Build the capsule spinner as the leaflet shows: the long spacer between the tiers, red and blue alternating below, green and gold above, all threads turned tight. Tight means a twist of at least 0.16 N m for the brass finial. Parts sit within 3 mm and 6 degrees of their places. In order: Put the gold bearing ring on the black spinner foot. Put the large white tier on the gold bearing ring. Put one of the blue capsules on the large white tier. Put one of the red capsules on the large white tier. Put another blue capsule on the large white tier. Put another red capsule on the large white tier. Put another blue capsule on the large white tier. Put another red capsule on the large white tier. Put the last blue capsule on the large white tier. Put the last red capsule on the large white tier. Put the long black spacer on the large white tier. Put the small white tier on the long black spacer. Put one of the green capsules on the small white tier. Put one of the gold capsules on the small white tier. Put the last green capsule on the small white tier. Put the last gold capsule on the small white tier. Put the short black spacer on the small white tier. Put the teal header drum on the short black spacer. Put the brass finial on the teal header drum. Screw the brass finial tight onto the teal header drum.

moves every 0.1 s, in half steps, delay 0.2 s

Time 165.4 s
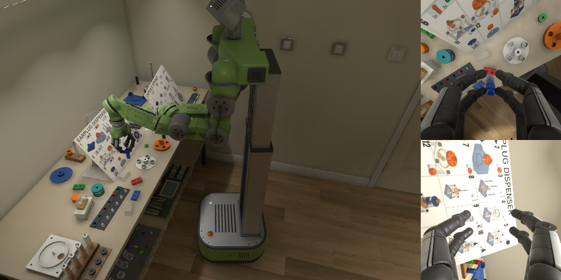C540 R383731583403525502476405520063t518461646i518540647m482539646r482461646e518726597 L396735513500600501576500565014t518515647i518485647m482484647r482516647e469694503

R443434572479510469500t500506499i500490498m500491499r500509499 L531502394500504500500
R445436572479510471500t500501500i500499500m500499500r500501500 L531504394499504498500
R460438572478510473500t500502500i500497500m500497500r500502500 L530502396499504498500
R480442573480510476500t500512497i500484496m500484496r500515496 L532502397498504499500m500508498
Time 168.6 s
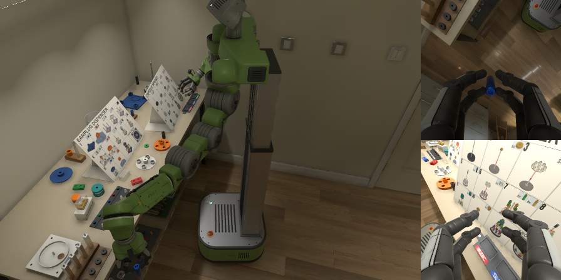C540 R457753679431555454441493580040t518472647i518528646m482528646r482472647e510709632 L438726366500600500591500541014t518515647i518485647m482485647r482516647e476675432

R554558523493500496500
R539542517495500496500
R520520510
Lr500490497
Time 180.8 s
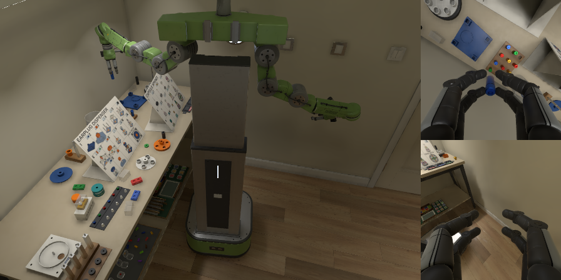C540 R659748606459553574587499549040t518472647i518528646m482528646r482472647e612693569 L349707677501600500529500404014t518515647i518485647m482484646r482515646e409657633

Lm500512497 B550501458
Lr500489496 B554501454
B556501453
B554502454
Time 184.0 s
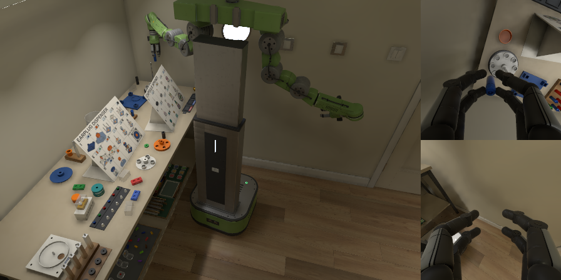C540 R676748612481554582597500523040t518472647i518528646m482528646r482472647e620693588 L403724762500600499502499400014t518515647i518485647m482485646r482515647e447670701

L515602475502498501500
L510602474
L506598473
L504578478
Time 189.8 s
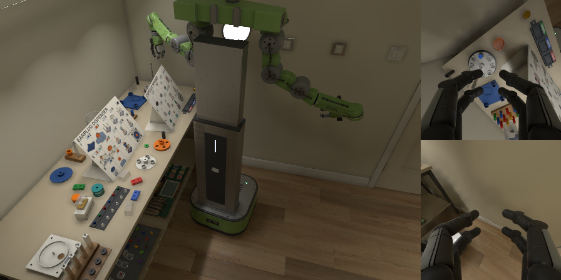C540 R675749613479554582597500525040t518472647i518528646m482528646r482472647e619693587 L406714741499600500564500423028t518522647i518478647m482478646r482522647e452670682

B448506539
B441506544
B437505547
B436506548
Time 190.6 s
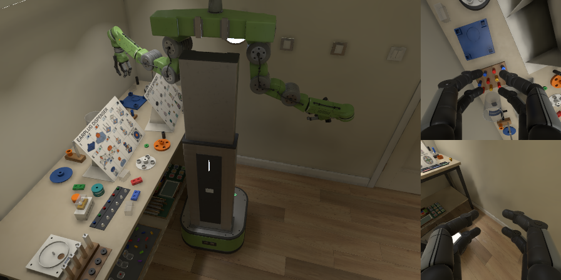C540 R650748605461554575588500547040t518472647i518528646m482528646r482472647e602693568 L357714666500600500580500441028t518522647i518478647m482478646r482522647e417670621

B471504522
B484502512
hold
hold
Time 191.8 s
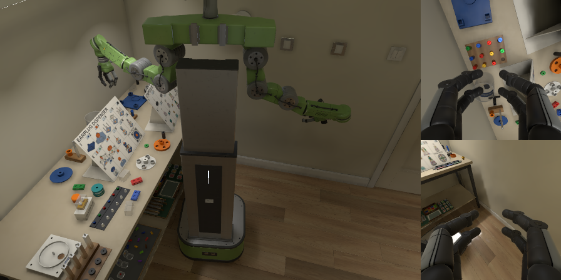C540 R643748602456554572585500553040t518472647i518528646m482528646r482472647e598693562 L347714643500600500584500446028t518522647i518478647m482478646r482522647e410670602

L506534516500486500500
L510562524500476500500
L513582534500468500500
L514594539500464500500
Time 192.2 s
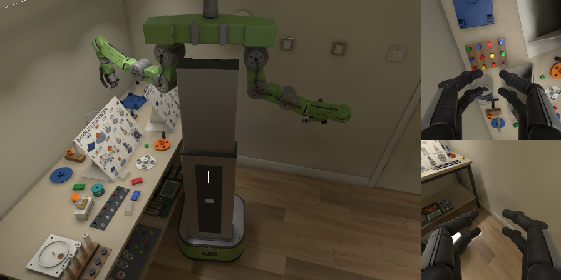C540 R643748603456554572585500553040t518472647i518528646m482528646r482472647e598693562 L349720647500600500589500454028t518522647i518478647m482478646r482522647e410673604

L515594542502464501500
L515596542502462501500
L515598542502462501500
L516596540501462503500
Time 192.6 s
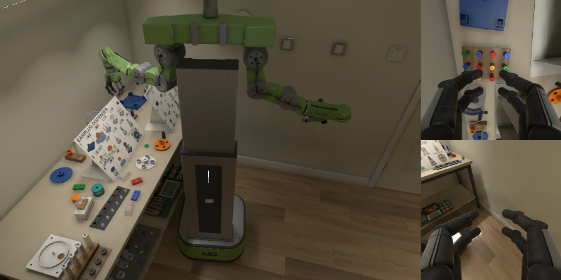C540 R643748603456554572585500553040t518472647i518528646m482528646r482472647e598693562 L352740655501600499598499479028t518522647i518478647m482478646r482522647e411680608

L515590537501466503500
L511572530502472501500
L506548519503480502500
L503526509
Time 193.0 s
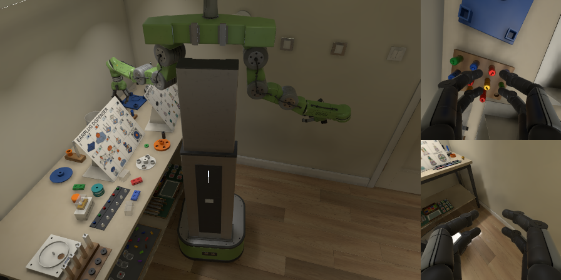C540 R643748603456554572585500553040t518472647i518528646m482528646r482472647e598693562 L354759663501600499600499503028t518522647i518478647m482478646r482522647e410683613

hold
L500502500
hold
hold
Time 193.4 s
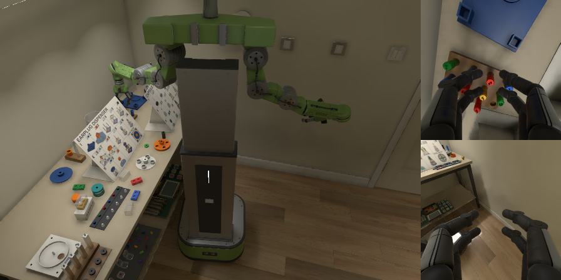C540 R643748602456554572585500553040t518472647i518528646m482528646r482472647e598693562 L355762664500600500600500507028t518522647i518478647m482478646r482522647e411684613

L500498500
hold
hold
L499504497
L499512494
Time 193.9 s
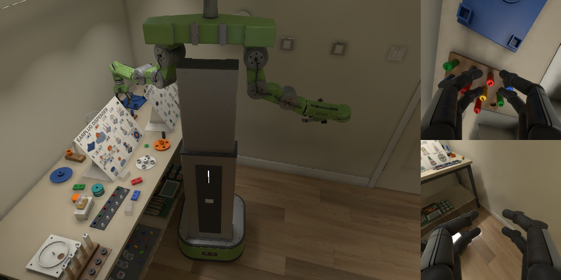C540 R643748603456554572585500553040t518472647i518528646m482528646r482472647e598693562 L355762665500600500600500507028t518522647i518478647m482478646r482522647e411684614

L498524496e496510502
Re500502500 L498532496500498500500e494512505
L499532497
L499526497
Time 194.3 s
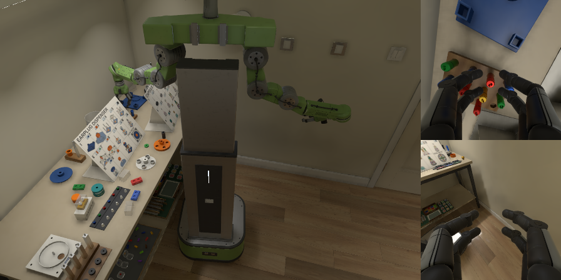C540 R643748602456554572585500553040t518472647i518528646m482528646r482472647e598693562 L355766664500600500600500507028t518522647i518478647m482478646r482522647e410686614

L501518498
L501512498
hold
L499500497
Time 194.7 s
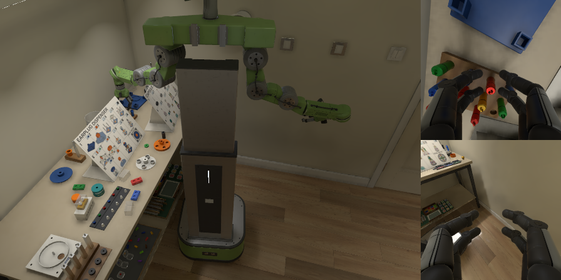C540 R643748603456554572585500553040t518472647i518528646m482528646r482472647e598693562 L355771664500600500600500508028t518522647i518478647m482478646r482522647e409687615

hold
Lt500495500i500505500m500504500r500495500
hold
Lt500495500i500505500m500505500r500495500
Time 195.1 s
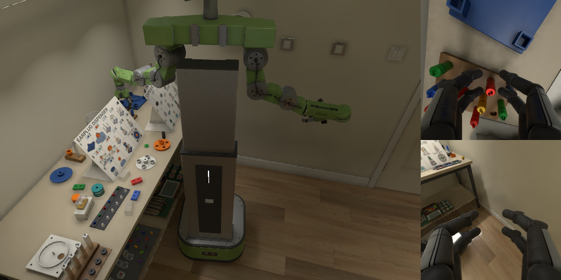C540 R643748602456554572585500553040t518472647i518528646m482528646r482472647e598693562 L354771664500600500600500508028t518522647i518478647m482478646r482522647e409687614

Lt500499500i500501500m500501500r500499500
Lt500494498i500509497m500508497r500491497
Lt500488495i500517493m500517493r500483493
Lt500485494i500521491m500521491r500478491
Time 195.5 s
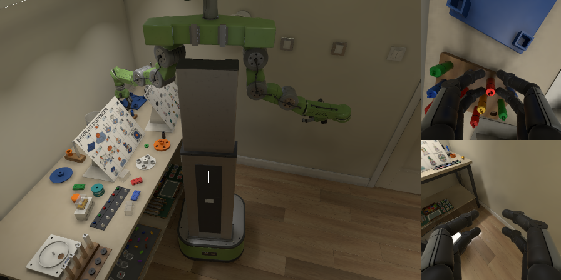C540 R643748602456554572585500553040t518472647i518528646m482528646r482472647e598693562 L354771664500600500600500508018t518517647i518483647m482482646r482517647e409687614

Lt500491496i500513494m500518493r500481492
Lt500508504i500490505m500500502r500500501
Lr500501501
Lt500507503
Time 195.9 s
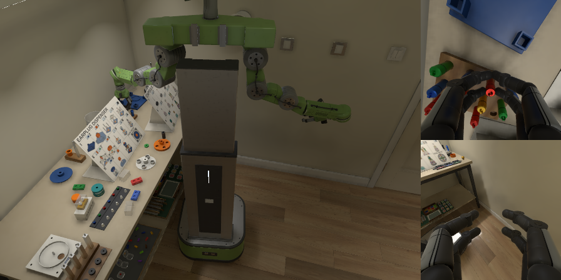C540 R643748602456554572585500553040t518472647i518528646m482528646r482472647e598693562 L354771664500600500600500508000t518507643i518495642m482484645r482515646e409687614

Lm500502500
Lr500499500
Lm500503499r500498500
L500498500
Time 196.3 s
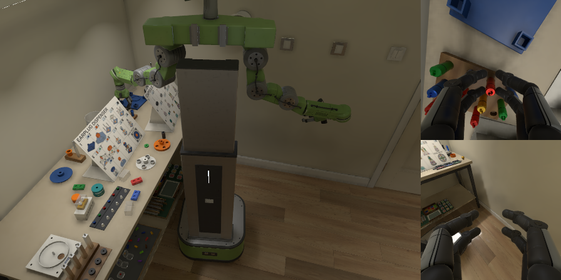C540 R643748602456554572585500553040t518472647i518528646m482528646r482472647e598693562 L354771664500600500600500508013t518515647i518485647m482483648r482517647e409687614

L500494500501502498500m500503499
L501482498r500497499
L499466497
L499454494500506500500m500503499
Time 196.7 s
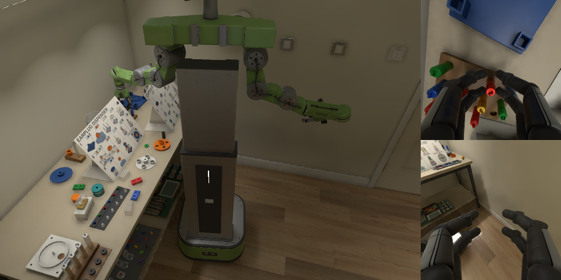C540 R643748603456554572585500553040t518472647i518528646m482528646r482472647e598693562 L355771664500600500600500507013t518515647i518485647m482484647r482517647e409686614

L500444493500514500500m500504498r500496499
L500438490500522500500
L497436486498530499500
Re500498500 L498436482498536499500r500496498e502492489
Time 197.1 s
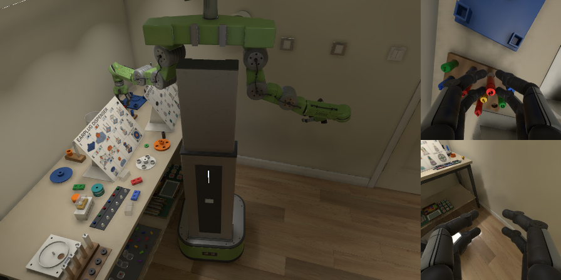C540 R643748602456554572585500553040t518472647i518528646m482528646r482472647e598693562 L355761664500600501600500500013t518515647i518485647m482484647r482517647e411685612

L498436482498538499500r500495498e504492488
L498436482499540497500e502488489
L498436482499540497500m500504499
L498436479500538500500
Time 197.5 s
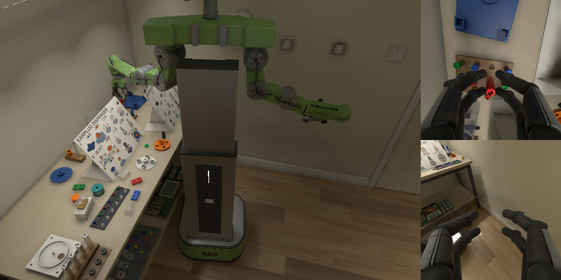C540 R643748603456554572585500553040t518472647i518528646m482528646r482472647e598692562 L354748661500600500597500475013t518515647i518485647m482484647r482516647e412683610

L498434479500538500500m500505498
L498434479498538499500r500495498
L498436479498540499500
L498438479499540497500
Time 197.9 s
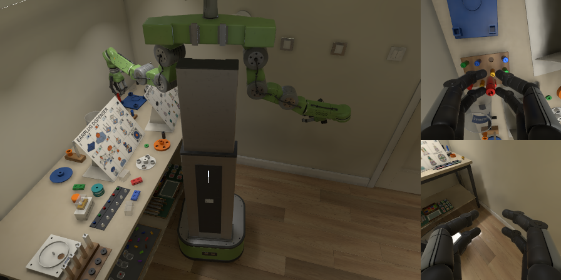C540 R643748603456554572585500553040t518472647i518528646m482528646r482472647e598692562 L354734657500600501586501450013t518515647i518485647m482484647r482516647e413679607

L498436479499538497500m500505499
L496436481498538499500r500494499
L495436479500538500500m500506499
L496444481500532500500
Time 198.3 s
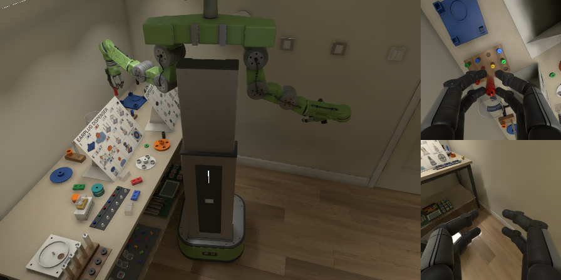C540 R643748603456554572585500553040t518472647i518528646m482528646r482472647e598692562 L353721653500600500569500428013t518515647i518485647m482484647r482516646e412674606

L497460483498524499500r500494498
L498476489498514499500
Lm500506498
hold
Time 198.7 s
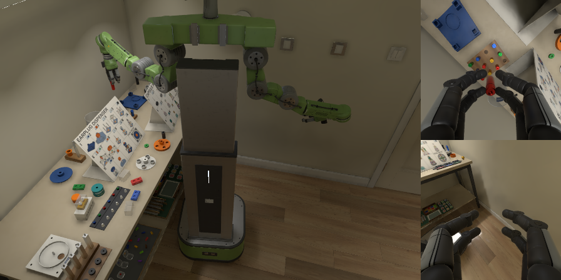C540 R643748602456554572585500553040t518472647i518528646m482528646r482472647e598692562 L353711650500600500552500415013t518515647i518485647m482484647r482516647e412669605

L500500500
Lm500507497
Lr500494497
hold
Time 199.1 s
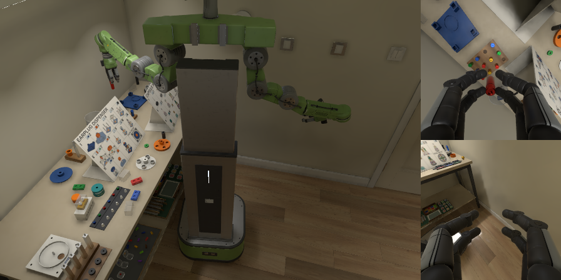C540 R643748603456554572585500553040t518472647i518528646m482528646r482472647e598692562 L353711650500600500551500414013t518515647i518485647m482484647r482516647e412669605

Lr500493497
hold
hold
B505499496
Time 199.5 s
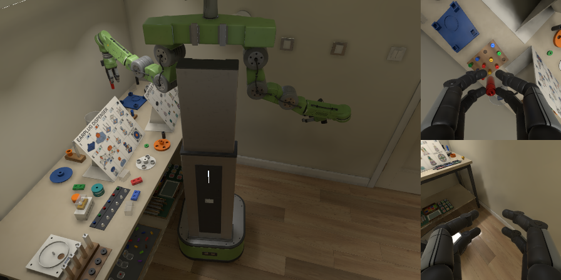C540 R643748602456554572585500553040t518472647i518528646m482528646r482472647e598692562 L353711650500600500552500414013t518515647i518485647m482484647r482516646e412669605

Lm500507498 B515498490
B526496482
Lr500492498 B536495475
B545493469
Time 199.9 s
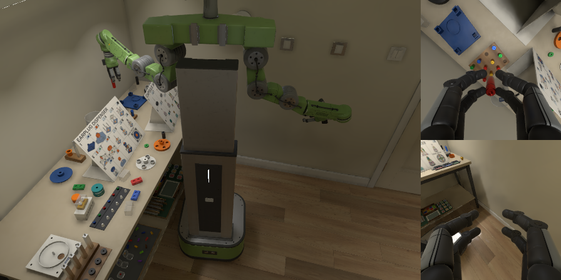C540 R646747602458553573586499550040t518472647i518528646m482528646r482472647e599692565 L356710657501600501549500413013t518515647i518485647m482484647r482516646e415669613

B551492464
B556491461
Lm500508497 B557491460
B557491460
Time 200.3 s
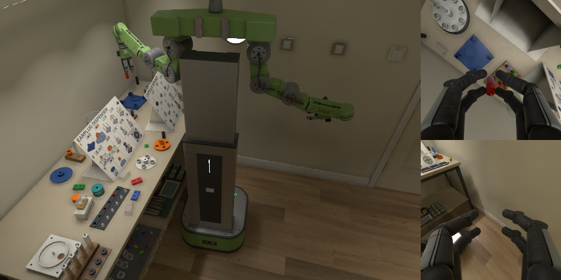C540 R656748609465554577591500542040t518472647i518528646m482528646r482472647e606692575 L374711693501600500540499409013t518515647i518485647m482484647r482516647e427669641

B554491461
B550492464
Lr500492497 B544493469
B535495475
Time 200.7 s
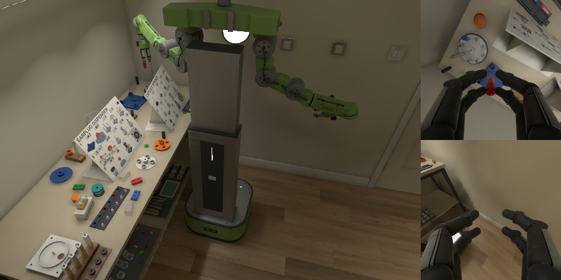C540 R668748614474554580595500531040t518472647i518528646m482528646r482472647e614692585 L397711728500600499530499405013t518515647i518485647m482484647r482516647e443669671

B525496482
B514498490
Lm500508497
Lr500491497
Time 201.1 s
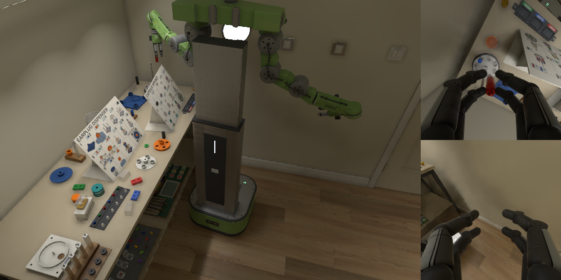C540 R675748616478554581597500526040t518472647i518528646m482528646r482472647e619692589 L410711745500600499525499403013t518515647i518485647m482484647r482516647e453669685

hold
hold
Lm500509497
hold
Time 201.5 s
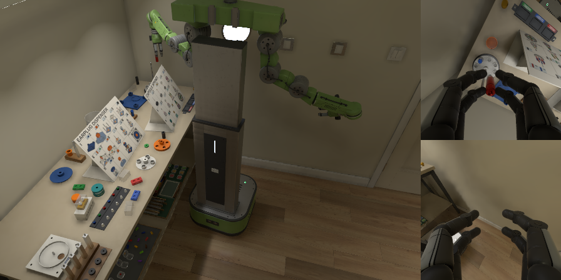C540 R674748615478553582597500526040t518472647i518528646m482528646r482472647e619692589 L409710743500600500525500403013t518515647i518485647m482484647r482516647e453669685

hold
hold
hold
L497514495500506500500
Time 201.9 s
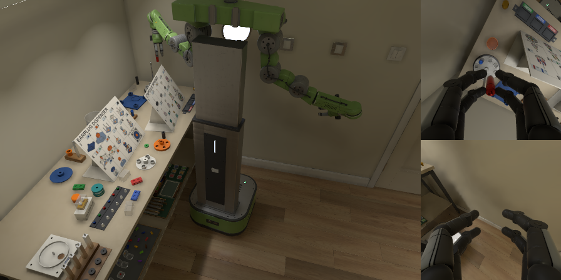C540 R674748616478554581597500526040t518472647i518528646m482528646r482472647e619692590 L410711745500600499525499403013t518515647i518485647m482484647r482516647e453669685

L499534496500512500500
L501560496500522500500
L503580499502530501500
L501594496500534500500
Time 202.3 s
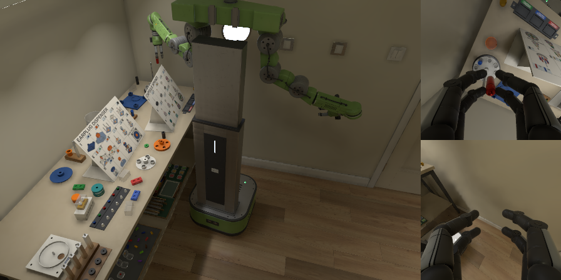C540 R674748615478554582597500526040t518472647i518528646m482528646r482472647e619692590 L410717744500600499516499401013t518515647i518485647m482484647r482516647e453674684

L502596494502534501500
L500598494502534501500
L500598494502536501500
L500594494502536501500m500510497
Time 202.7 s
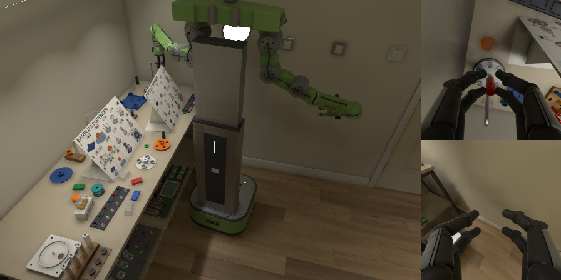C540 R674748615478554581597500526040t518472647i518528646m482528646r482472647e619692590 L410737744500600500492500400013t518515647i518485647m482484647r482516647e455686683

L500590494502532501500
L499570496502526501500r500490497
L499546497502518501500
L499522497r500490496
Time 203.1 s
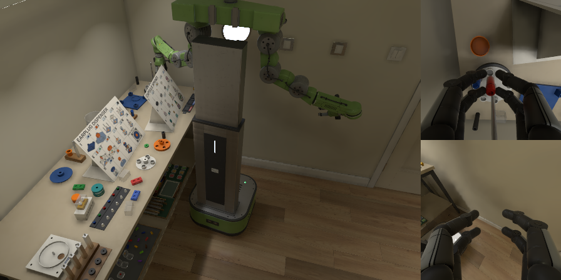C540 R674748615478554581597500526040t518472647i518528646m482528646r482472647e619692590 L410755743501600500469500405013t518515647i518485647m482484647r482516647e456694681

L499510497
hold
hold
hold
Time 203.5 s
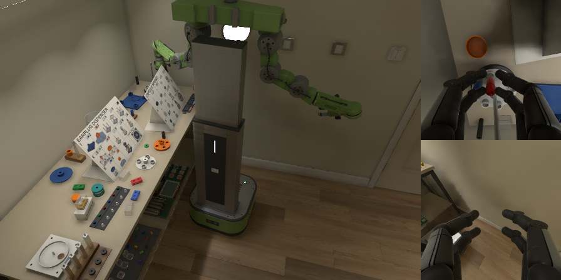C540 R674748615478554581597500526040t518472647i518528646m482528646r482472647e619692590 L410759743501600500466500406013t518515647i518485647m482484647r482515647e456695681

L501504498m500510496
L501508498
L501512498
L500512500t500497500i500503500m500506498r500495498
L500516500t500495500i500505500m500502500r500498500
